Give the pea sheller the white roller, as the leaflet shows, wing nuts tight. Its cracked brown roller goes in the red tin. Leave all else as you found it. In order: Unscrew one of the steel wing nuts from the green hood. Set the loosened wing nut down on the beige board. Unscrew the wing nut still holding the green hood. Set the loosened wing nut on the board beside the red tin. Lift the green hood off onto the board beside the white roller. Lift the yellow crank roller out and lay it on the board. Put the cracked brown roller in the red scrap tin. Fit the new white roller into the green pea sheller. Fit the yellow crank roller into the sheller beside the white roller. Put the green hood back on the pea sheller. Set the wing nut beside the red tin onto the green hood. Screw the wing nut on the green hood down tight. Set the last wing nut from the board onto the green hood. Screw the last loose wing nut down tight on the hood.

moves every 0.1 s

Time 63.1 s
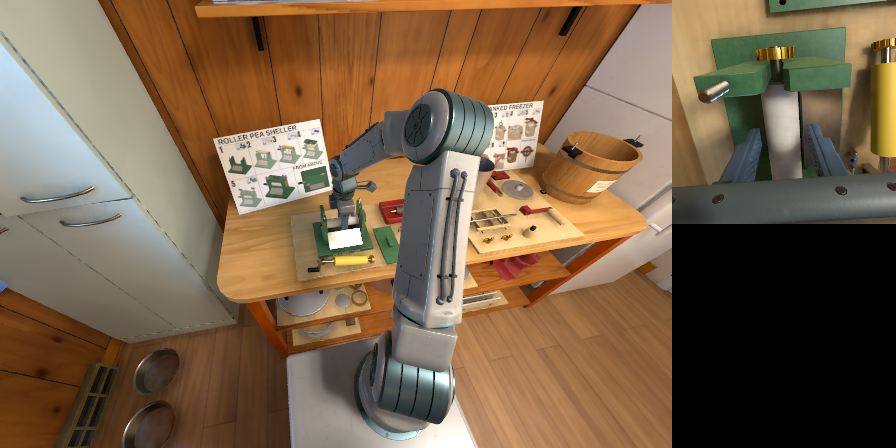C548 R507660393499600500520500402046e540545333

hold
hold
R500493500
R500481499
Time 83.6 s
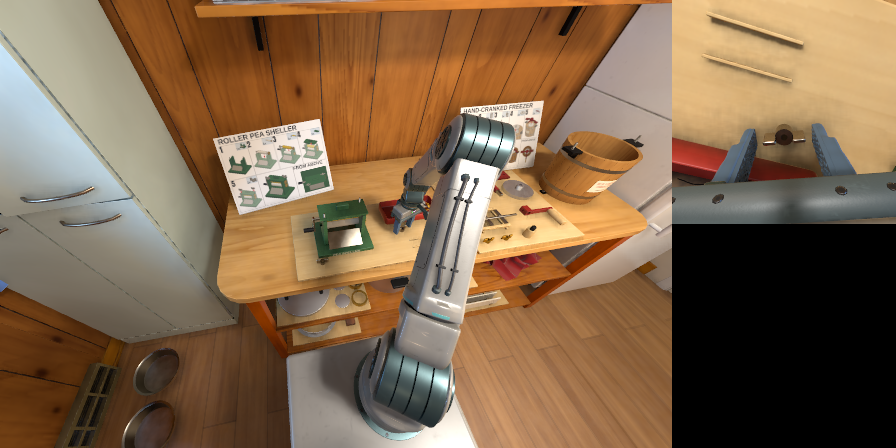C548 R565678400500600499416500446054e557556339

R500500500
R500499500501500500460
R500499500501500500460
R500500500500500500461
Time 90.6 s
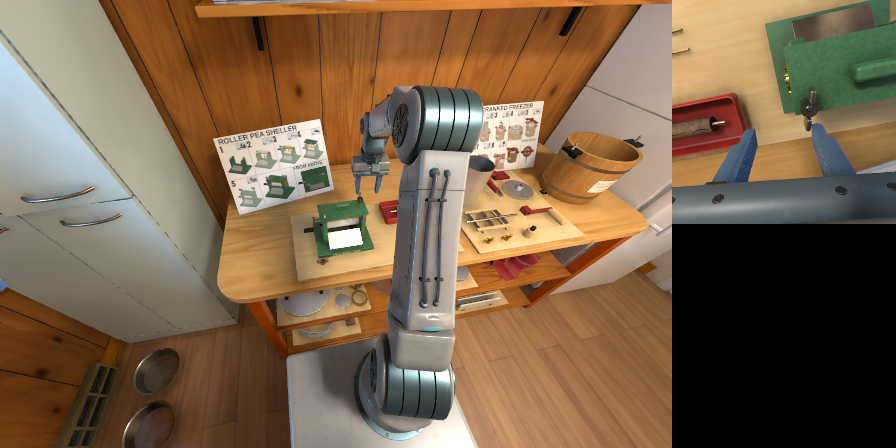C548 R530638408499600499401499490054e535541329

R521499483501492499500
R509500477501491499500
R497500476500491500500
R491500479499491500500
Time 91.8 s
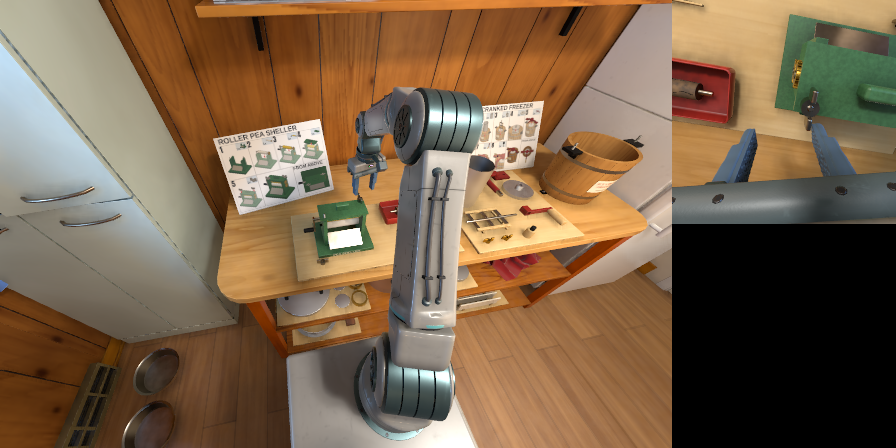C548 R526639410500600499410500456054e536543331

R525500492501491500500
R516500482500491500500
R506499477500491500500e508489484
R499500477500491500500
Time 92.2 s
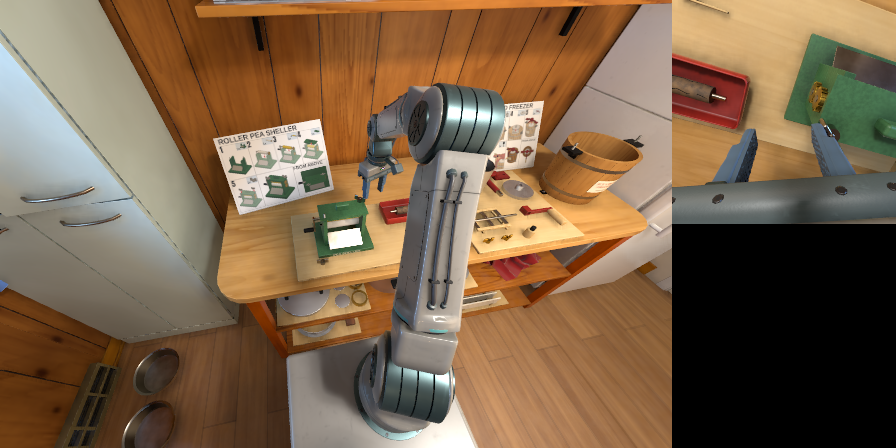C548 R533639406500600500417500444054e540540327

R485500485500491500500
R472500495500491500500
R470500507499491500500
R477500518499491500500
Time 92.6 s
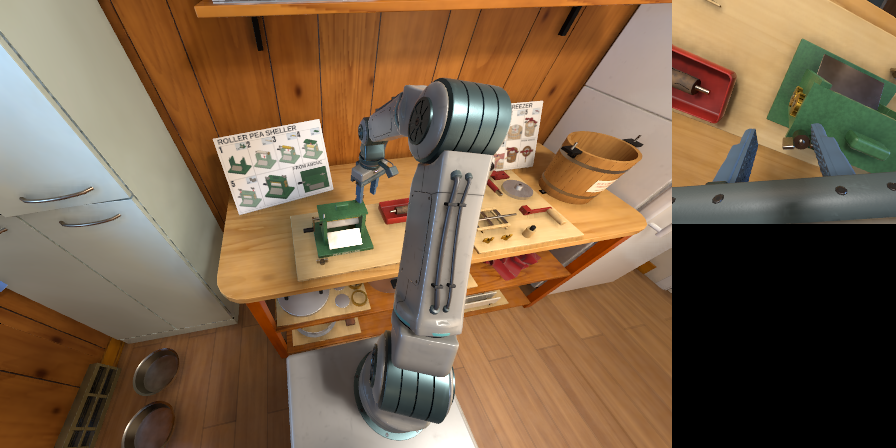C548 R526638403500600500425500434054e538539326

R485500525500491500500
R492501526500491500500
R509500520500491500500
R522500514500492501500
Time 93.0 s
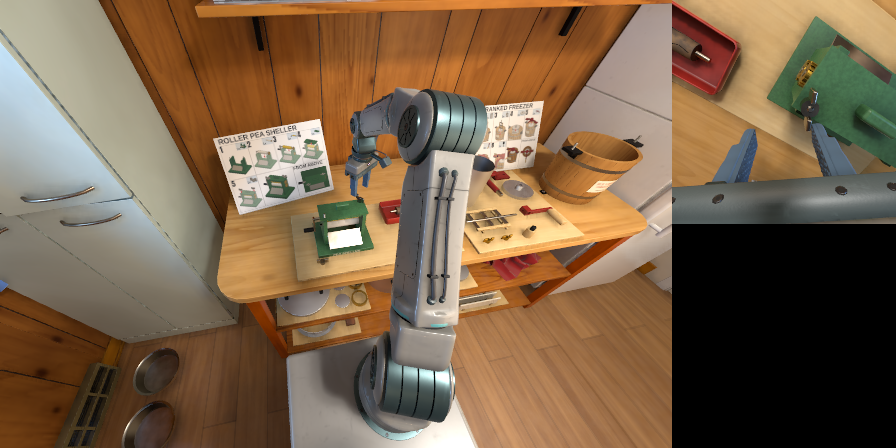C548 R523639412500600499434500425054e538545333

R527500502501492500500
R522500489501491500500
R514500480500491500500
R507500479500491500500
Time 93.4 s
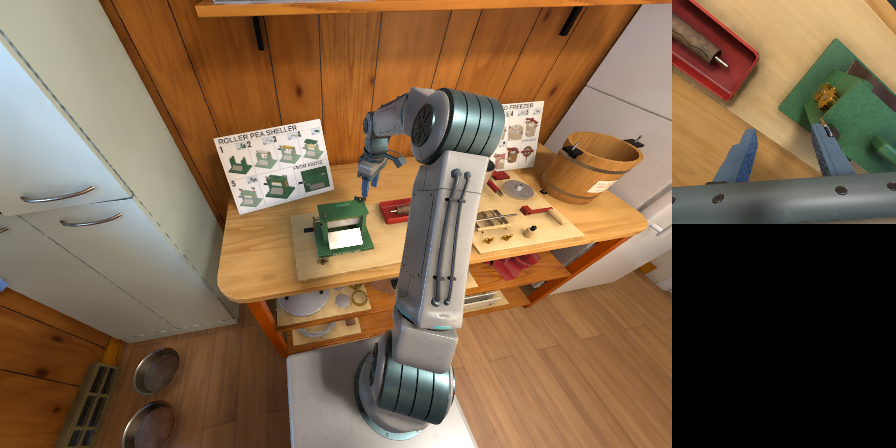C548 R531639410500600500444500417054e543543330

R492500481500491500500
R479500482500492500500
R478502483499494500500
R485505487
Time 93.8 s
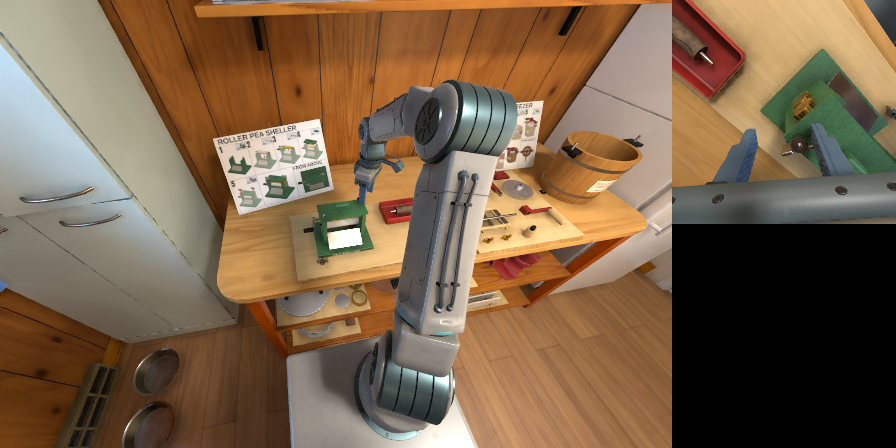C548 R526639402500600500453500412054e541539326

R489506496
R489506502
R491503504
hold
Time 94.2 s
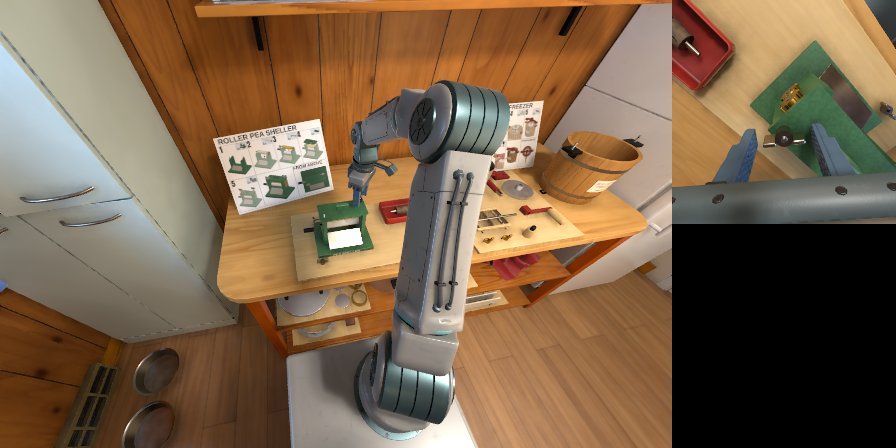C548 R522641402500600500454500411054e540540327

R500500500
hold
hold
hold
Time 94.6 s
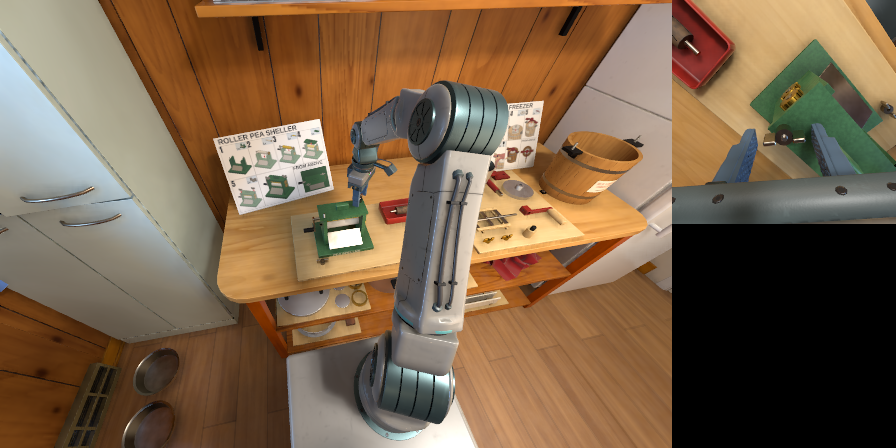C548 R522641402500600500453499411054e540540327

R500500500501500500460
R500500500500500500460
R500500500500500500461
hold
R500500500500503500500
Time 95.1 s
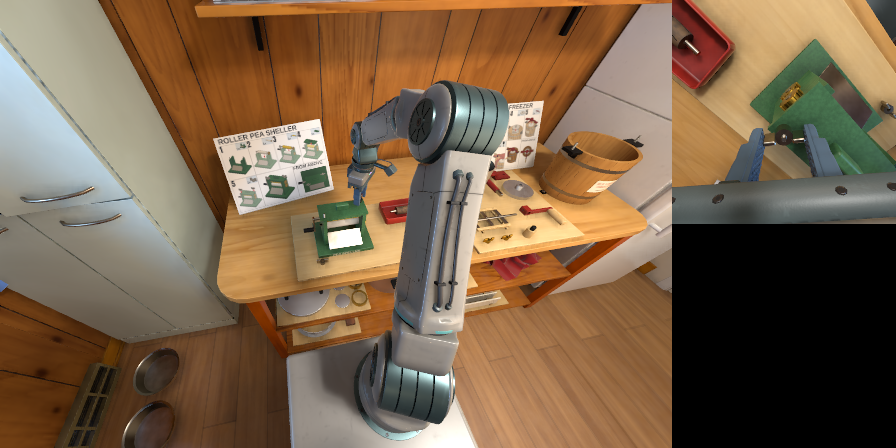C548 R522641402500600500453500411039e539540327

R500500500500520500500
R500500500500538500500
R500500500500549500500
R500500500500549500500
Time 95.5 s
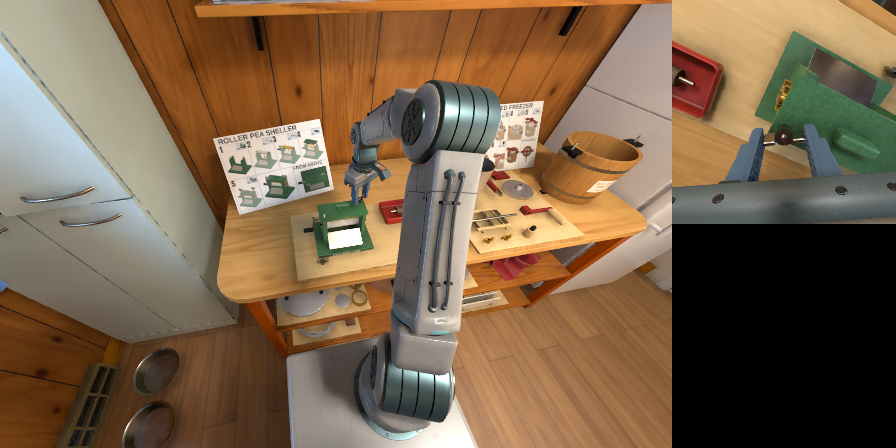C548 R522641402500600500426500432039e536539327

R500500500500540500500
R500500500500529500500
R500500500500520500500
R500500500500514500500
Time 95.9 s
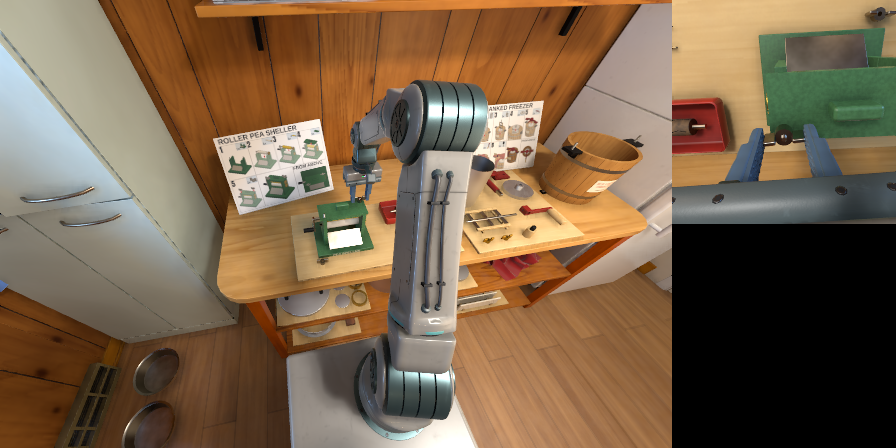C548 R522641402500600500403500477039e533539326

R500500500500508500500
hold
hold
R500500500500501500515
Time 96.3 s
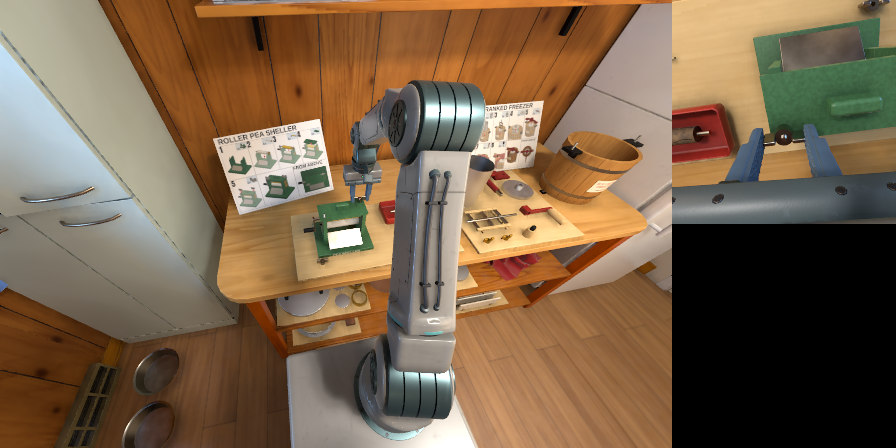C548 R522641402500600500401500486039e532539326

hold
hold
R500500500500500500500
R500497500
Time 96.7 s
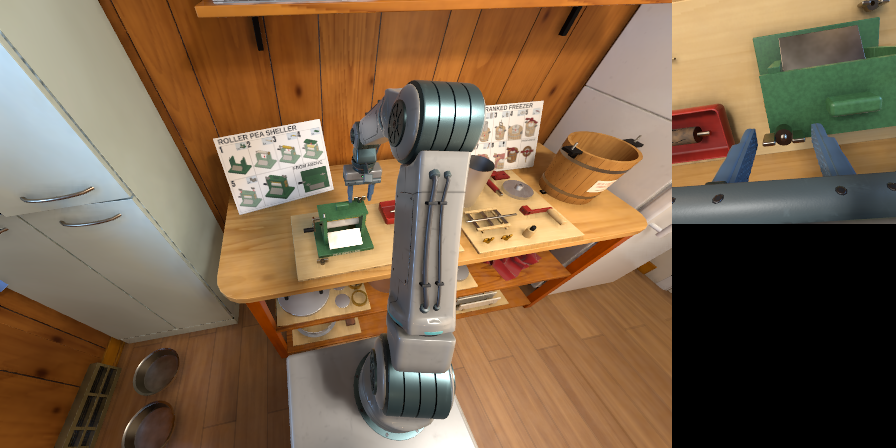C548 R522641402500600500401500486054e532539326

R499485499
R496473495
R485472481500499500500
R473481467500498500500
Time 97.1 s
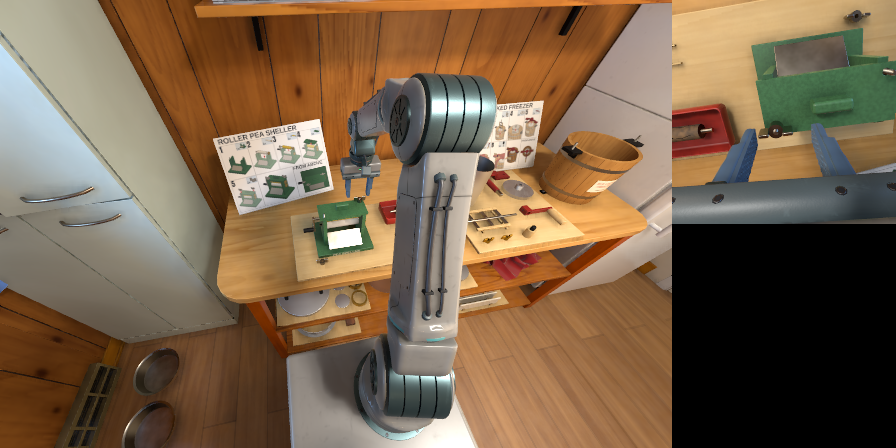C548 R518632397500600500401500485054e531535321

R466495458
R464507456500498500500
R465518456499498500500
R465524458499498500500
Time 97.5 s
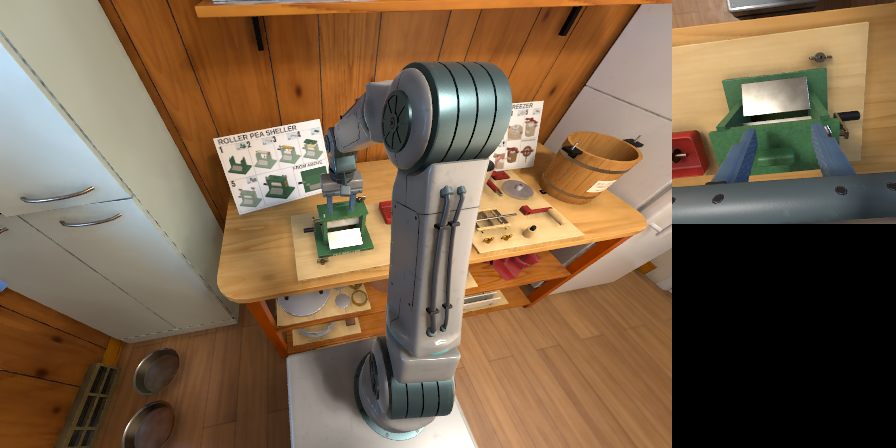C548 R504636380500600500402500483054e527530310

R467529460499498500500
R470534463
R475541469500499501500
R481547477500499501500
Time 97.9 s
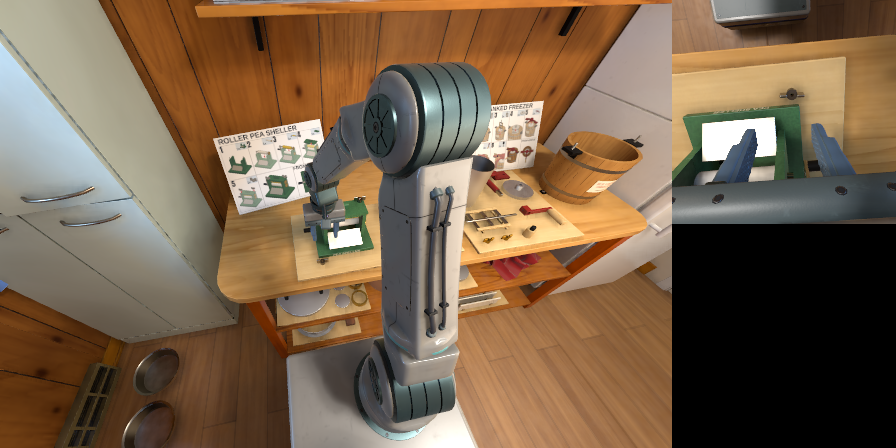C548 R492651366500600500402500481054e522530310

R489546487500499500500
R495539494e492514525
R499523498
hold
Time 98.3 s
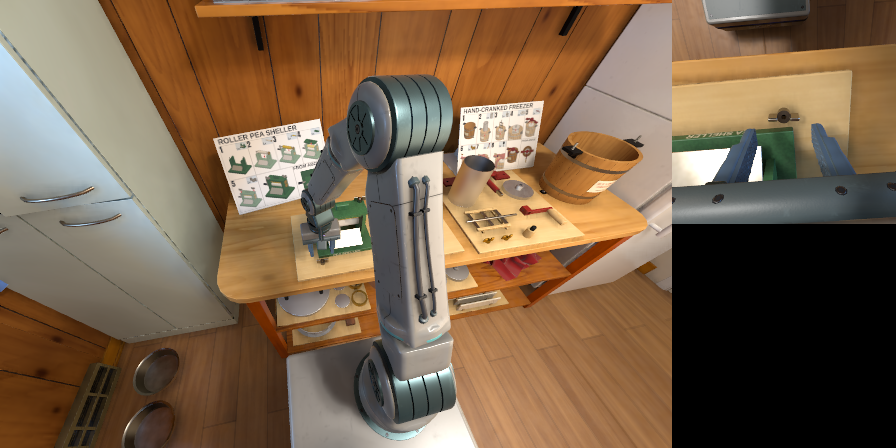C548 R490664364500600500402500480054e518535318

hold
hold
hold
R500511500500502500500
R500522500500505500500
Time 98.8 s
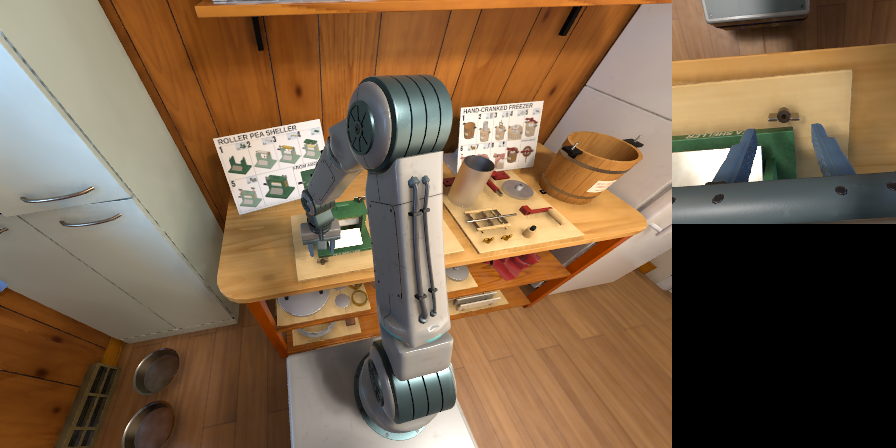C548 R490665364500600500402500481054e518535320

R500529500
R500526501500503500500
R500521500
R500515500
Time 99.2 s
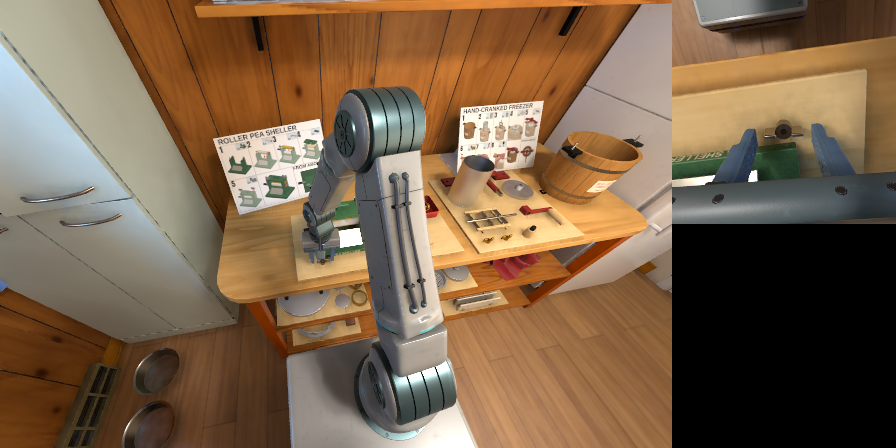C548 R490674364500600500401500486054e514541326

R501508500
hold
R500500500
R500500500500500500460
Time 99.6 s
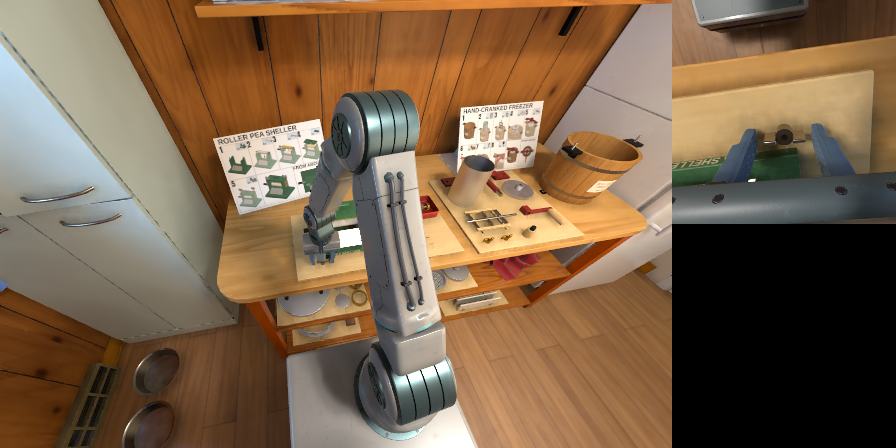C548 R490677364500600500401500486054e513542328

R500500500500500500460
R500500500500500500460
R500500500500500500490
R500500500500500500490
R500500500500500500490
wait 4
R500488500
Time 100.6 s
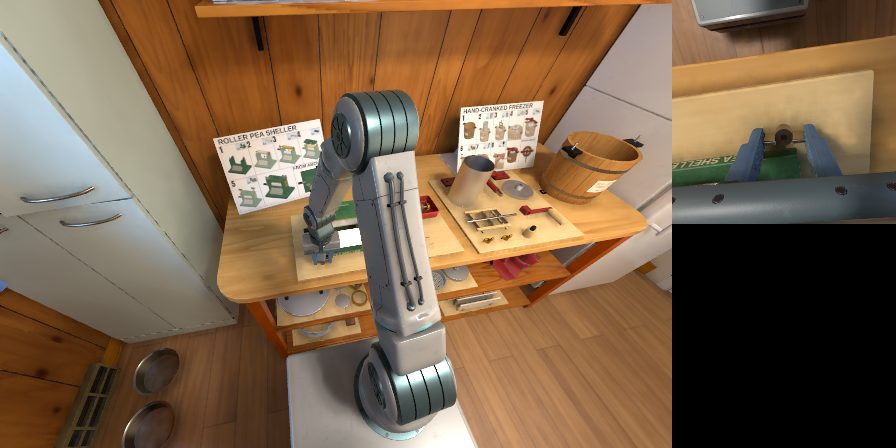C548 R490677364500600500401500486039e513542328

R500475500
R500460502500499500500
R501453504500498500500
R501450509500497500500
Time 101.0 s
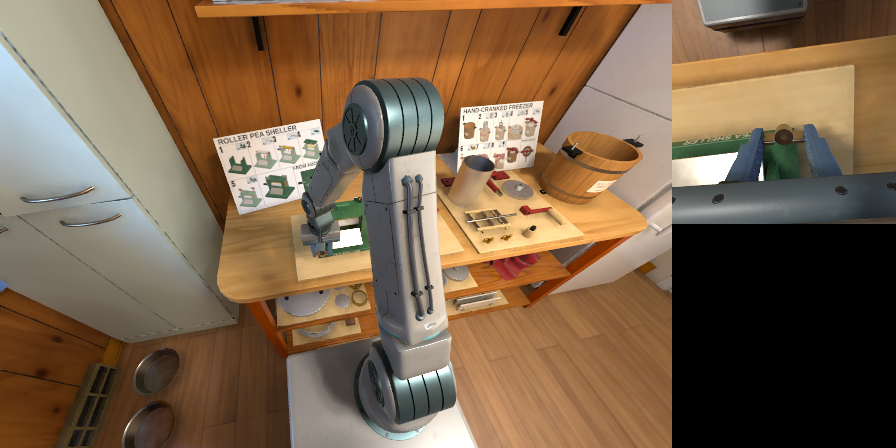C548 R490666365500600500401500485039e518535319

R502450512500496500500
R502452516500494500500
R502453520500492500500
R502456526500490500500
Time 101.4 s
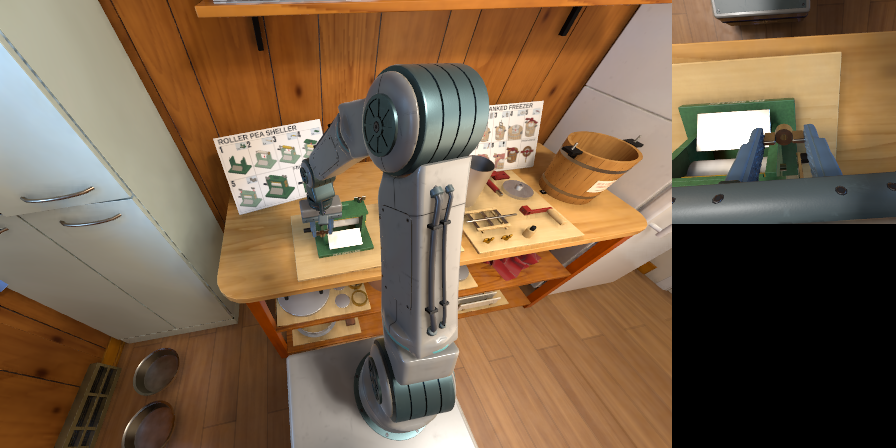C548 R491644371500600500403500477039e522530310

R503460530500489500500
R503469529500490500500
R503478524500491500500
R502489515500494500500
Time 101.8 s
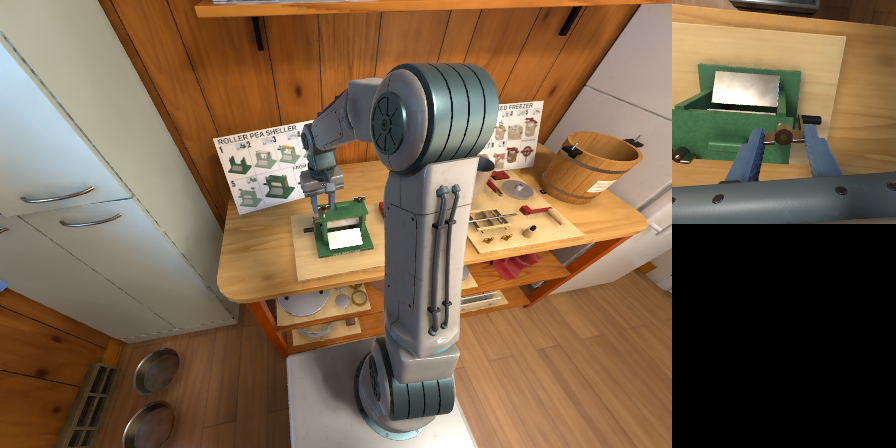C548 R492631382500600500407500463039e524530311

hold
hold
hold
hold
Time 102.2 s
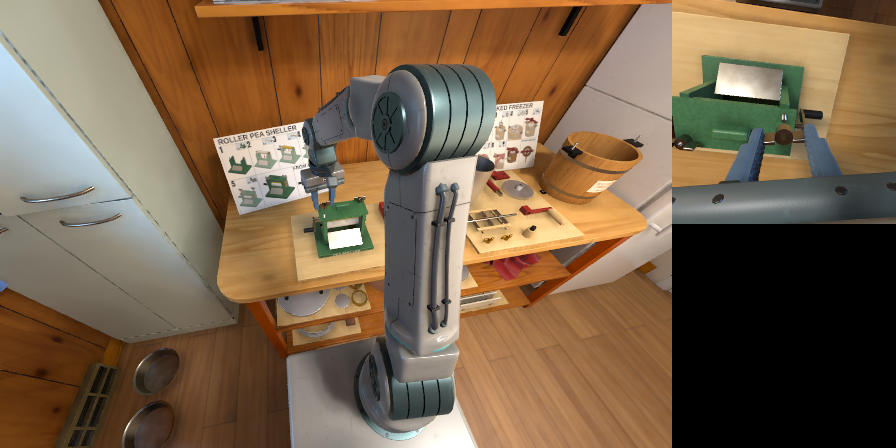C548 R493630383500600500408500461039e524530312

R500509500
R500517500
R500519500
R500514500
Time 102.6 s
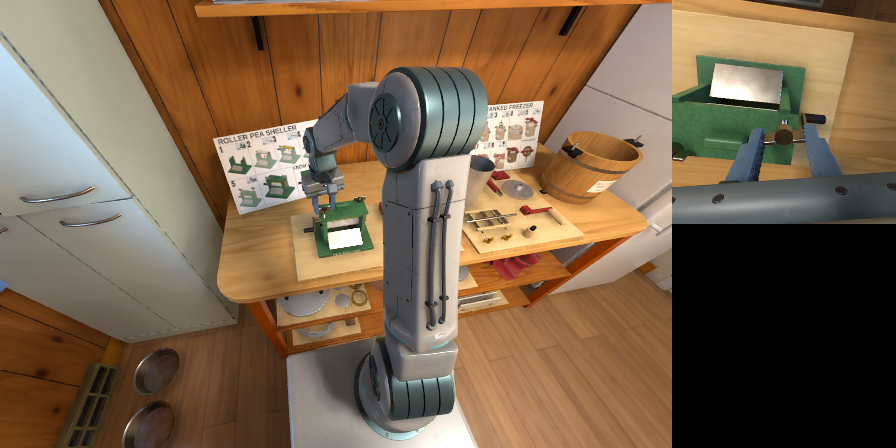C548 R493636383500600500408500461039e524532314

R500511500
R500510500
R500510500
R500509500
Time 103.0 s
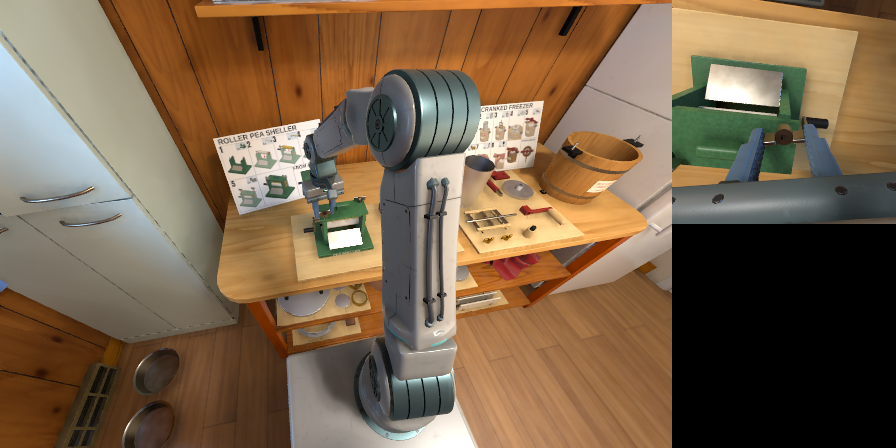C548 R493639383500600500408500461039e523533316

hold
R500503500
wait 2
R500503500500522500500
R500503500500544500500
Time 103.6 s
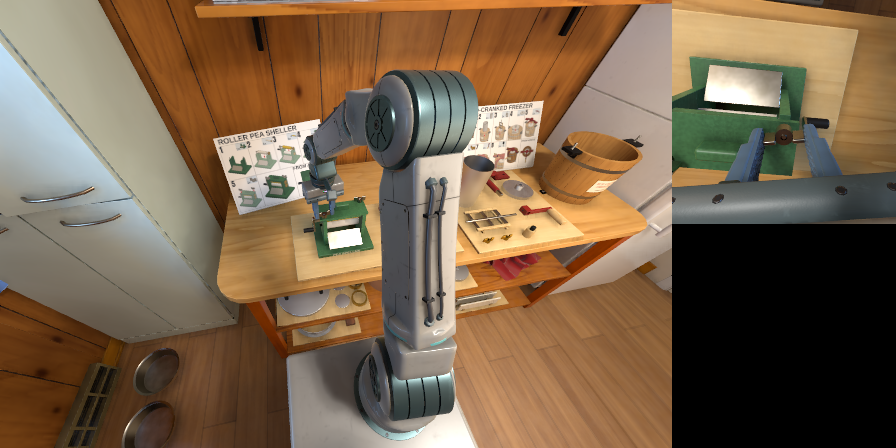C548 R492640384500600500405500469039e523533317

R500503500499555500500
R500503500499551501500
R500503500500536501500
R500503500500520500515
